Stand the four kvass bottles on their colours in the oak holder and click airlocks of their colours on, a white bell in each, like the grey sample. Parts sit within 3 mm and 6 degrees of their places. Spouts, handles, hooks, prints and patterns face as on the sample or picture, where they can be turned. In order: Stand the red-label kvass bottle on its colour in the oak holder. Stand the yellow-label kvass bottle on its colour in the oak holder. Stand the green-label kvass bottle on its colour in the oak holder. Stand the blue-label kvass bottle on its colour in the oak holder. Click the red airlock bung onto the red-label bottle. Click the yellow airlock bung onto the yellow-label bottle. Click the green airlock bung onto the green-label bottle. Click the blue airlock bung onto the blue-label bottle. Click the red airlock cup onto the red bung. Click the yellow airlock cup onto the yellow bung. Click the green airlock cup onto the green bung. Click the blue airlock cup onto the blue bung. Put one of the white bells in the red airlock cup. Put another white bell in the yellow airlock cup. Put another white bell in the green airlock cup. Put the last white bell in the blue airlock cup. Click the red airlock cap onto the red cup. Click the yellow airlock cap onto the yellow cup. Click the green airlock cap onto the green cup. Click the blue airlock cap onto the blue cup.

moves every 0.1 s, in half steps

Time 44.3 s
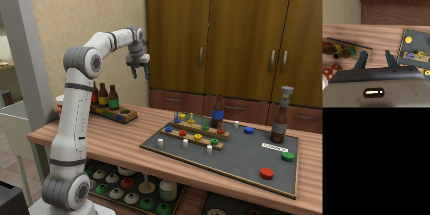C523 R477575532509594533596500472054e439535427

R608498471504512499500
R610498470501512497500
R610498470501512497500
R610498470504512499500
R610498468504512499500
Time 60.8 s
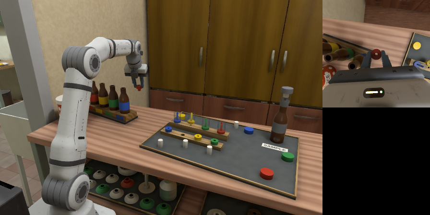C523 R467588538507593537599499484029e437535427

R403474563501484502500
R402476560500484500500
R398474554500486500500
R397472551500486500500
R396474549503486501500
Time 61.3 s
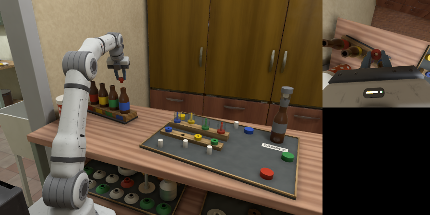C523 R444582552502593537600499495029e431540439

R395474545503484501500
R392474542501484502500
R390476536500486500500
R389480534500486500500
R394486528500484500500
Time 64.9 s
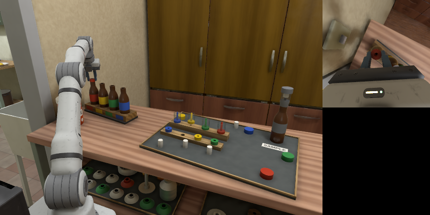C523 R399586567494593537599500515029e415552455

hold
R499496498500500500525
hold
hold
hold
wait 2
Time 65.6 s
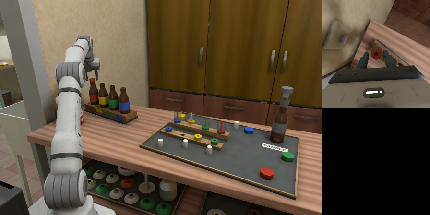C523 R399586566494593537599500515046e415552455

hold
hold
R502500499
hold
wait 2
R499478498
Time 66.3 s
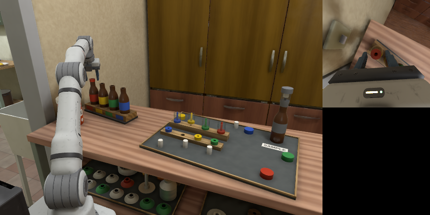C523 R399586566494593537599500515054e415552455

R504460494
R520456470
R539466445499500498500
R556480421499504498500
R564498407497510499500
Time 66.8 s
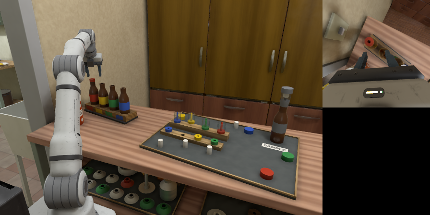C523 R408578554496593537599500513054e419544446

R570514406496514499500
R573518409496514499500
R576522412496514499500
R576522412496514499500
R578522416496514499500
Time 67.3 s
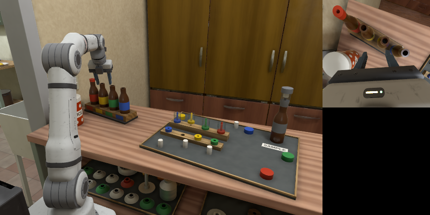C523 R427583531500594534600500501054e425531421

R580522417494512500500
R585522420494512500500
R586522421496514499500
R587522425496514499500
R590522427496514499500
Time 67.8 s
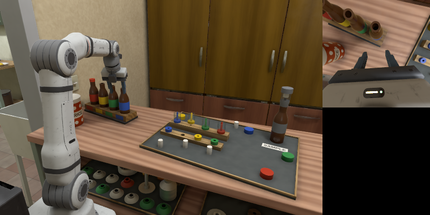C523 R448589511503595531599500489054e428527404

R593522430496514499500
R595522431496514499500
R596522433496514499500
R597522437494514500500
R600522440494514502500
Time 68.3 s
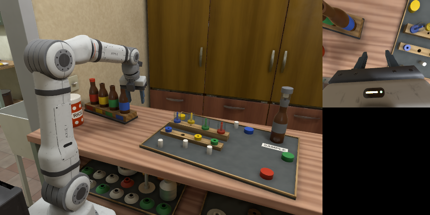C523 R473595493506596526597500477054e428526396

R602522444496514501500
R604524445496514499500
R603522447496514499500
R607522453496514499500
R607522454496512499500
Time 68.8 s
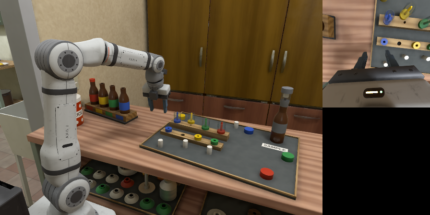C523 R497600481508597523594500466054e433527399

R610522456496512499500
R608522458496514501500
R610524464496514501500
R610526468496514501500
R602532471496514499500
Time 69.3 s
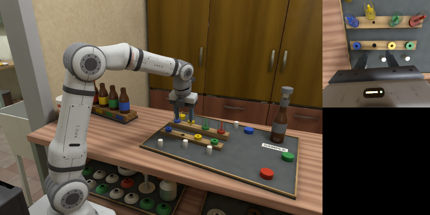C523 R527607470509598519589501455054e447530406

R591538475496514499500
R567544480
R544548488
R521540493
R506526498
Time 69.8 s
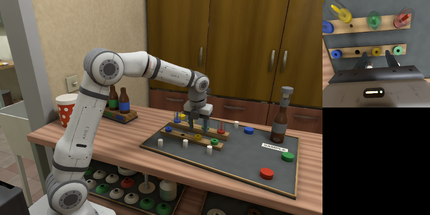C523 R540617466510598517587500451054e459534410

R500512500
hold
hold
hold
R499512498
R499524496
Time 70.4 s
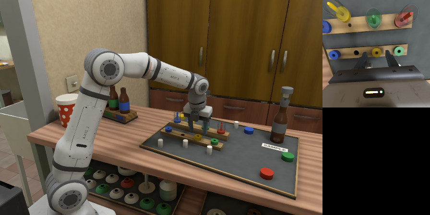C523 R540620466510598517587500451054e459535410

R499532496
R499530498
R500524500
R500516500
hold
